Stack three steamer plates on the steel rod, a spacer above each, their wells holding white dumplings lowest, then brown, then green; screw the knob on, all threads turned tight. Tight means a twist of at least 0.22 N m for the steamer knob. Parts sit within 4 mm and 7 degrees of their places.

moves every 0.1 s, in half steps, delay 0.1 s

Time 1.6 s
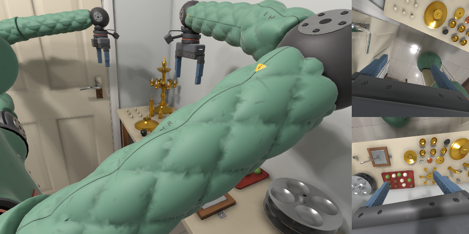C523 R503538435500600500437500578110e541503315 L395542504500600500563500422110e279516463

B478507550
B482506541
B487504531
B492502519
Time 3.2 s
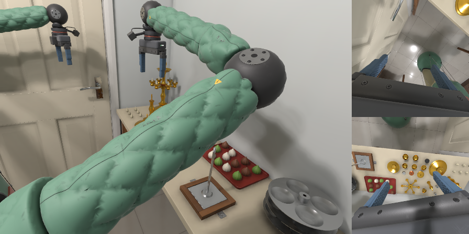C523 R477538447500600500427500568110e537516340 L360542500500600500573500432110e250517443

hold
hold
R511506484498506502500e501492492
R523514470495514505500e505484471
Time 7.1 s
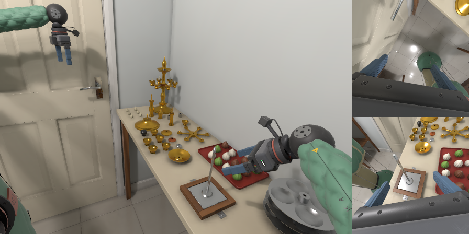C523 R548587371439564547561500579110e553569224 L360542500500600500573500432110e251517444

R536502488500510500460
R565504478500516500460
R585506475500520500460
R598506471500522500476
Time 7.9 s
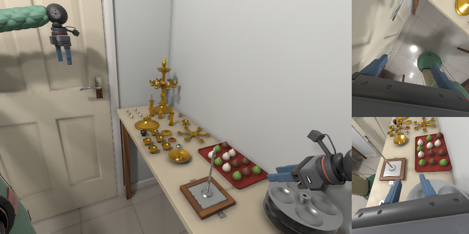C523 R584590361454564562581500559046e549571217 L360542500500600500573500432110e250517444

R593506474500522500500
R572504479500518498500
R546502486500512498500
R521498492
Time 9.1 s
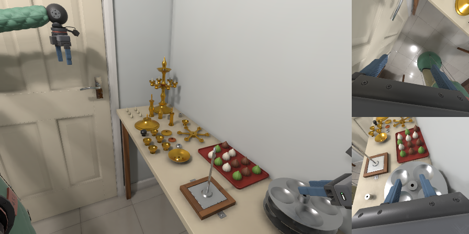C523 R601597356464564567588500547046e549573216 L360542500500600500573500432110e251517444

R498532498e503500506
R498520498e503500506
R498510498
hold
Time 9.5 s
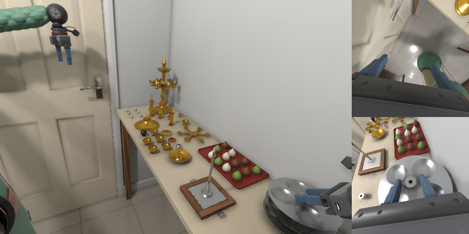C523 R601603356464564568588500547046e549574215 L360542499500600500573500432110e251517444

hold
R498496500
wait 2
R498496498502500498460
R498496498502500498460
R498496498500500500460
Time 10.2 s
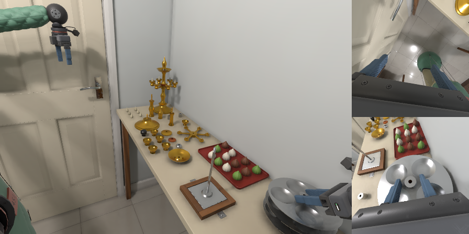C523 R601603356464564568588499547042e548574215 L360542500500600500573500432110e251517444

R498496500500500500469
hold
hold
R496486501
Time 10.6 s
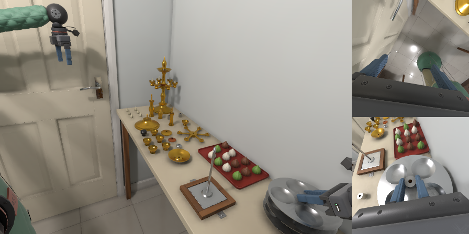C523 R601603356464564568588499547026e548574215 L360542500500600500573500432110e251517444

R496470501
R492452501
R484438503
R467432508
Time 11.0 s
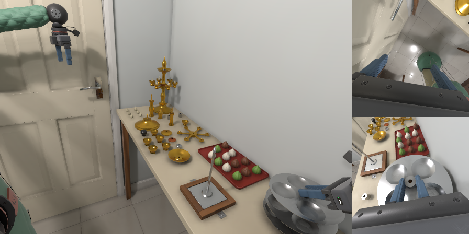C523 R600595357464564568588499547026e548573215 L360541499500600500573500432110e250517444

R446432514
R428434521
R415436525
R409436526
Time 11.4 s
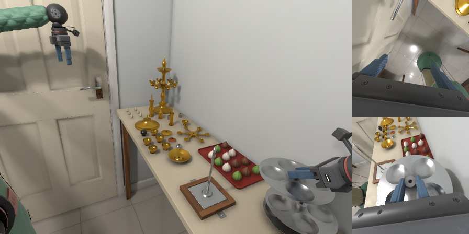C523 R586582361465564568588499547026e547571214 L360542499500600500573500432110e250517444

R405438527500498502500e501482504
R403440527
R399442528
R399452526
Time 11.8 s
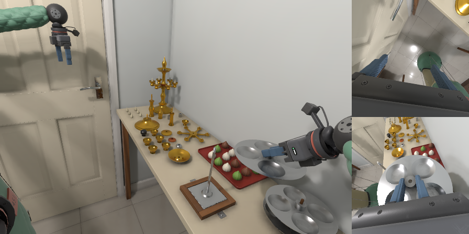C523 R565570367464564567588500547026e547568214 L360542500500600500573500432110e251517444

R397458528
R397468528
R399480528
R411492524e507482517
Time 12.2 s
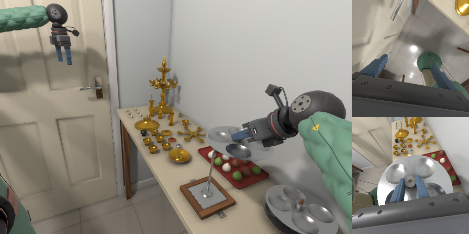C523 R543564373464564567588500547026e549566217 L360542500500600500573500432110e251517444

R436500515e506488513
R461510509e506498509
R482524503e503502506
R492522499
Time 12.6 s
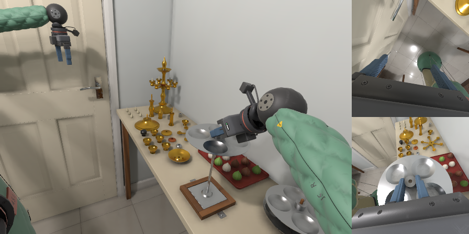C523 R534567376464564567588500548026e549564218 L360542500500600500573500432110e251517444

R497508496
hold
hold
hold
R500506498
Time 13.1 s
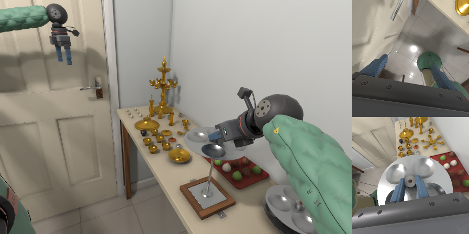C523 R533568376463564568588500548026e549565217 L360542500500600500573500432110e251517444

R502514498500502500500
R501514496
R499510496
R498506498
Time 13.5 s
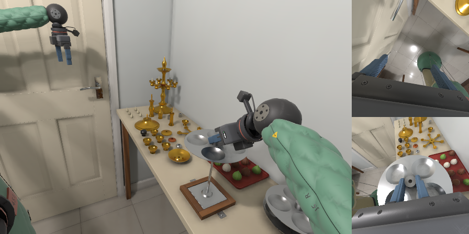C523 R534571376464564568588500547026e548566216 L360542500500600500573500432110e251517444

hold
hold
hold
R500504498
R500510498
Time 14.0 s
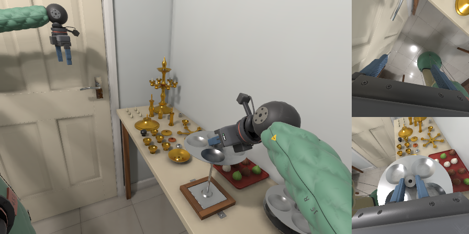C523 R534572376464564568588500547026e548566216 L360542500500600500573500432110e251517444

R500514498
R498512498
R498506498
hold
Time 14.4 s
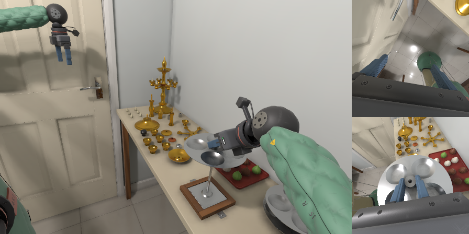C523 R534574376464564568588500547026e548567216 L360542500500600500573500432110e251517444

hold
hold
R496502499
R496498499
R495498497
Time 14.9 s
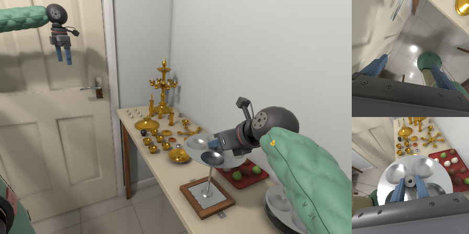C523 R534574376464564568588500547026e548567216 L360542500500600500573500432110e251517444

hold
R497498494
R499498494
R502498498
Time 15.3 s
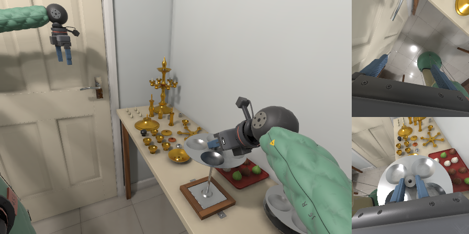C523 R534575376464564568588500547026e548567215 L360542500500600500573500432110e251517444

hold
R500496502
hold
R496496501
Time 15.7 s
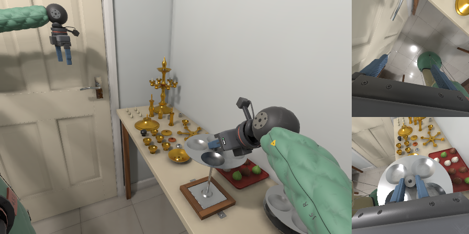C523 R534575376464564568588500547026e548567216 L360542500500600500573500432110e251517444

hold
R496498499
R495498497
hold
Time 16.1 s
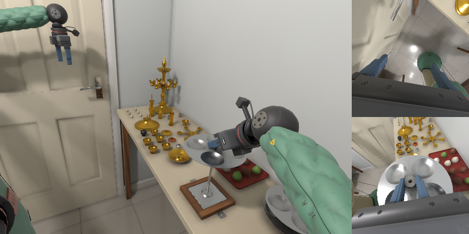C523 R534575376464564568588500547026e548567216 L360542500500600500573500432110e251517444

R497498496
hold
R498502498
hold
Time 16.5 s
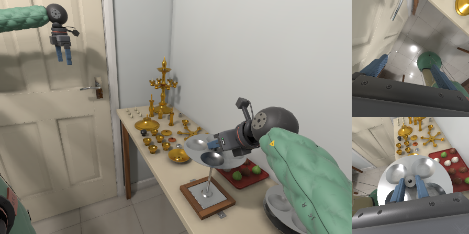C523 R534575376464564568588500547026e548567216 L360542500500600500573500432110e251517444

hold
hold
R500514498
R500536498
R500560498
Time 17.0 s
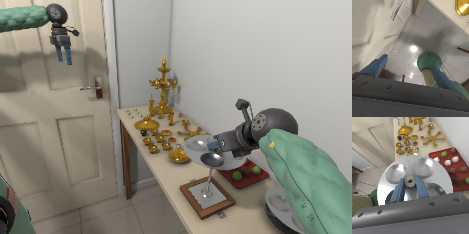C523 R534578376464564568588500547026e548568215 L360542500500600500573500432110e251517444

R500574498
R498584498
R500584498
R500582498e500510502
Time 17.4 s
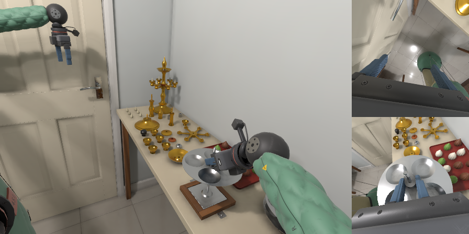C523 R534595376464564568588500547026e547573213 L360542500500600500573500432110e251517444

R498580498e502510502
R498572498e503510506
R500560498e504506510
R500542498e505508507
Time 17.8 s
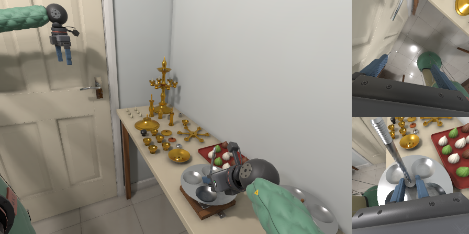C523 R534612376464564568588500547026e547574213 L360542500500600500573500432110e251517444

R500522498e504504510
R497508496
hold
hold
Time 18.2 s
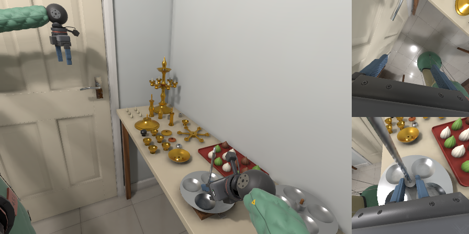C523 R534617376464564568588500547026e547575213 L360542500500600500573500432110e251517444

hold
R500498498500500500520
hold
hold
hold
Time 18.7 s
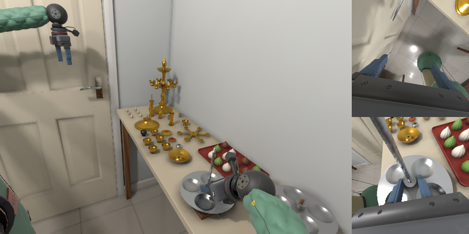C523 R534617376464564568588500547046e547575213 L360542500500600500573500432110e251517444

hold
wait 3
R504488487500500500494
R512476478
R526468475498498498500
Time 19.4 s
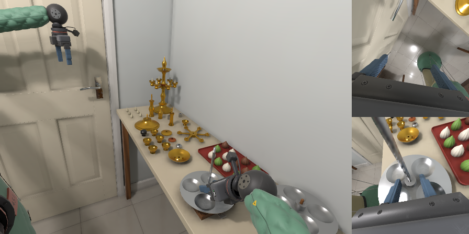C523 R535615374464564568588500547040e546575210 L360542500500600500573500432110e251517444

R537466481495498497500
R536480496495498497500
R533492513495496497500
R536500530493496495500
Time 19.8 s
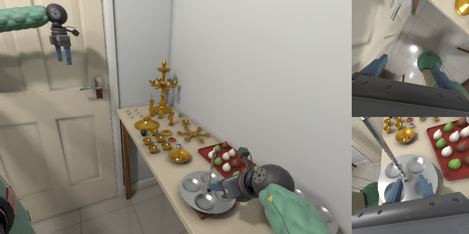C523 R543611373464567565587500549040e546574212 L360542500500600500573500432110e251517444

R544500545491496495500
R549502562489496494500
R552502578489496494500e549476605
R544504590491496493500e546476612
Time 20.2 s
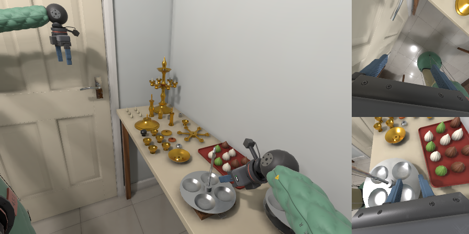C523 R553611386465573559586500551040e555571228 L360542500500600500573500432110e251517444

R537504593493496495500e540476615
R524502593495498497500
R518498590497500496500
R510500569
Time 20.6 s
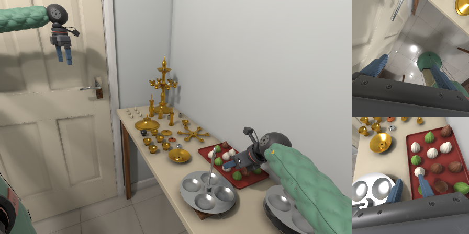C523 R559613406465576554585501553040e562567251 L360542500500600500573500432110e251517444

R504498546500500498500
R501496520
hold
R500498498
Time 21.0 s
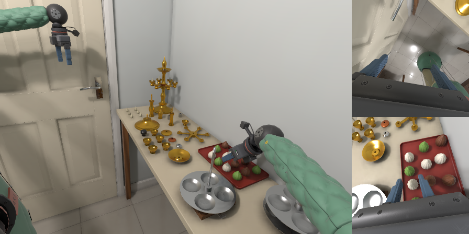C523 R560613412466577554585500553040e563566257 L360542500500600500573500432110e250517444

hold
hold
hold
R499498496
R501498496
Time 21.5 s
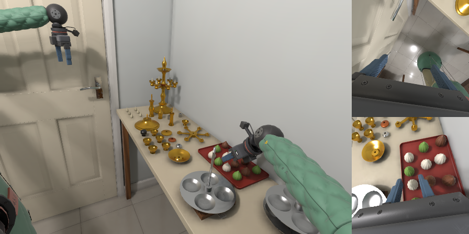C523 R560613413466577554585500553040e563566257 L360542500500600500573500432110e250517444

hold
hold
hold
R500510498
R500524498
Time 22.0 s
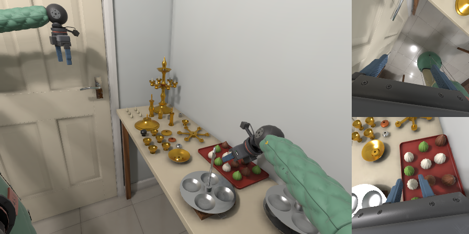C523 R560614413466577554585500553040e563567257 L360542500500600500573500432110e250517444

R499536496e503512508
R499538496e502508510
R500532498
R498524498
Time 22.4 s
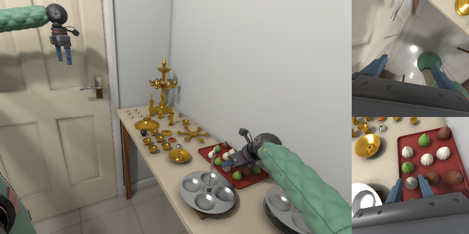C523 R560622412466577554585500553040e564569257 L360542500500600500573500432110e251518443

R500506498
R499502496
hold
hold
R500498498500500500490
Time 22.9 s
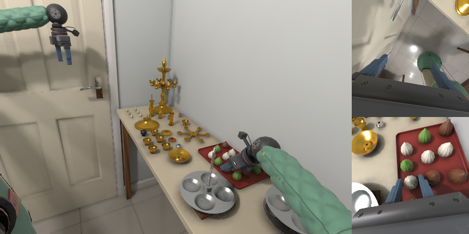C523 R560623412466577554585500553040e564569257 L360542500500600500573500432110e251517443

hold
hold
hold
hold
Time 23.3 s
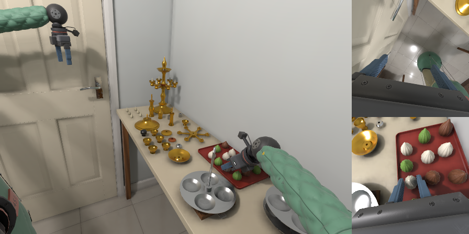C523 R560623412466577554585500553031e564569257 L360542500500600500573500432110e251517443

hold
R500478498
R499458496
R493446481
R487446462
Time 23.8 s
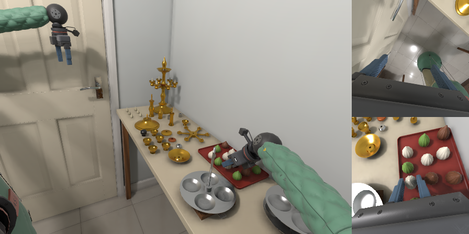C523 R560617411466577554585500553031e563567255 L360542500500600500573500432110e251517443

R480462434
R472478411e480504420
R468490398e474510407
R467496394e469516406
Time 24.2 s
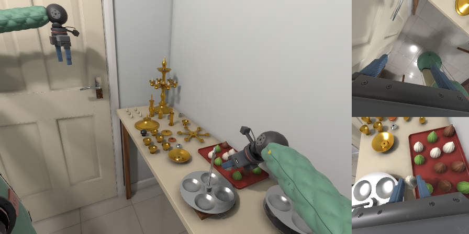C523 R554611394466577554585500553031e559568238 L360542500500600500573500432110e250517443

R467502394e465522407
R469506402e463520415
R475518427
R484528452
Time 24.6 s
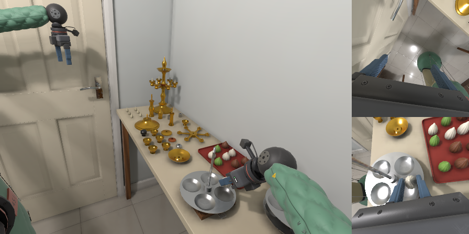C523 R548613374466577555585500553031e550572219 L360542499500600500573500432110e251518443

R492526477
R499522492
R500512498
hold
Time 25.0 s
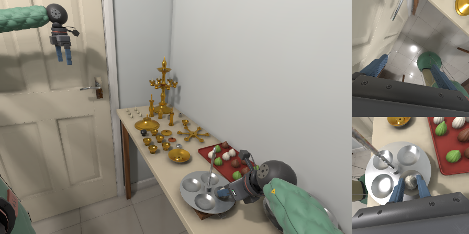C523 R547618371466577554585500553031e549574216 L360542500500600500573500432110e251517444

hold
hold
hold
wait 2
R498496500
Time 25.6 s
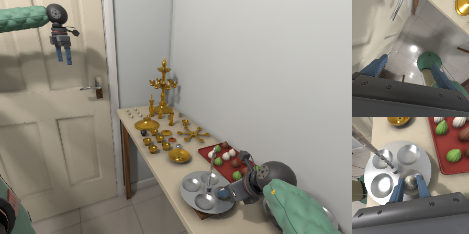C523 R547618371466577554585500553031e549574216 L360542500500600500573500432110e251517443

hold
hold
R500498500
hold
R500498498502500500509
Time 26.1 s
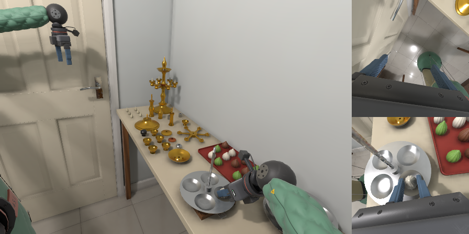C523 R547618372466577554585500553031e549574217 L360542500500600500573500432110e251517443

hold
R498498498500500500500
hold
R501488496
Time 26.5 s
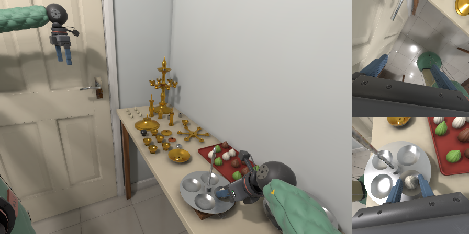C523 R547618372466577554585500553040e549574217 L360542500500600500573500432110e251517443

R506472487
R509458492
R512448510500502500500
R511454539500504500500
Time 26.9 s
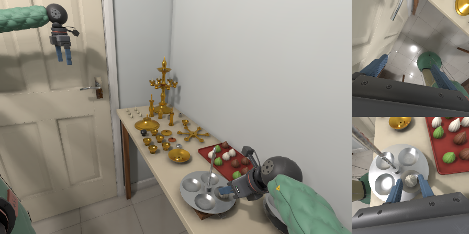C523 R549611371466577555585500553040e549573217 L360541499500600500573500432110e251517443

R506474570500506500500e534476567
R500492591500508500500e539472585
R495500602500508500500e539470597
R496504604500508500500
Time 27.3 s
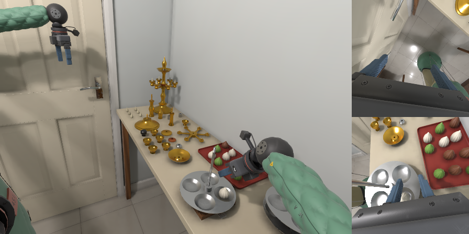C523 R550608390469577556587500549040e556567233 L360542500500600500573500432110e251517444

R496506604502508498500
R496510604502510498500
R496508606502510500500
R494508607500508500500e521484610
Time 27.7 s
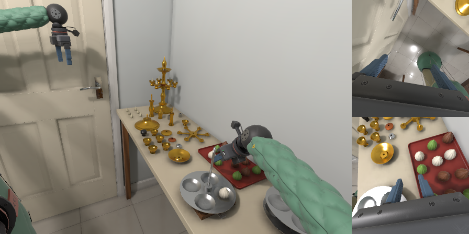C523 R549610413472577558590500543040e563564255 L360542500500600500573500432110e251517443

R495510602500508500500e515484611
R497508586502508500500e510490590
R498506561e506498568
R500498535
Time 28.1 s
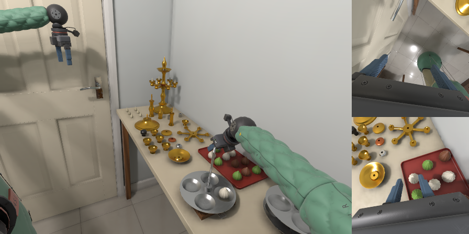C523 R549613432475577559592500539040e565561273 L360542500500600500573500432110e251517443

R500498510
hold
R501498496500502500500
R500496498
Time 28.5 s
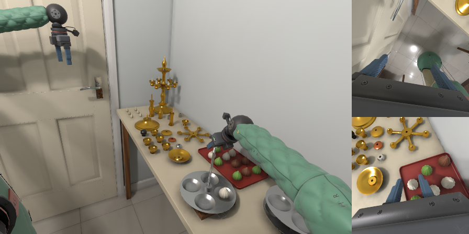C523 R549613434475577559592500538040e565561275 L360542500500600500573500432110e250517443

hold
hold
hold
R501498496
R503498493
